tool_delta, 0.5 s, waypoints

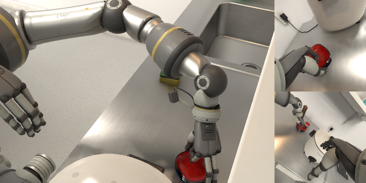R -210 388 376, 0 100 0, 90 0 -44, 81, tips 13 -10 103, 18 89 104, 3 90 105, -11 90 102, -24 88 86. L 128 629 456, -21 97 12, -15 -15 98, 38, tips 17 -24 105, 17 -35 53, 2 -115 88, -12 -115 84, -18 -32 46. Camera 660, 0 67 75, 100 0 0

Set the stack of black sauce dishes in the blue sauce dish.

R500500500 L500500500500500500522t497521502i500500500m500501500r500501500l500501501
